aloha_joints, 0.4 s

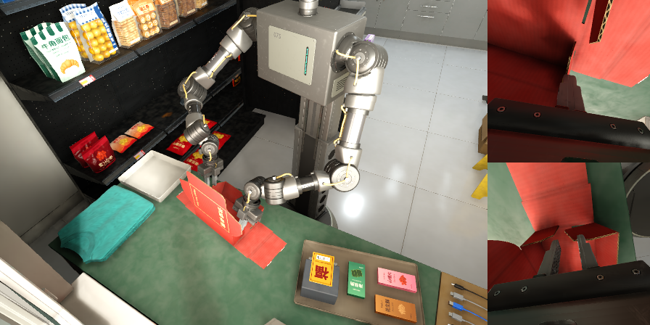R joints 51 20 -82 83 -66 -41 45, 489 -121 103, 18 5 -98, -98 -8 -19, 29. L joints 25 17 -44 81 -38 -62 88, 538 135 82, 39 -8 -92, -9 99 -13, 0. Torso joints 929. Base. Camera 930 678 1073, -45 -57 -69, -74 67 -6
[0.430, 0.300, -0.767, 1.416, -0.656, -1.074, 1.527, 0.00, 0.896, 0.345, -1.438, 1.445, -1.159, -0.724, 0.784, 0.27, 0.929, 0.000, 0.000, 0.000]

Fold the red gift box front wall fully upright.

[0.430, 0.298, -0.763, 1.412, -0.663, -1.078, 1.528, 0.00, 0.940, 0.211, -1.445, 1.042, -1.097, -0.531, 0.556, 0.27, 0.929, 0.000, 0.000, 0.000]
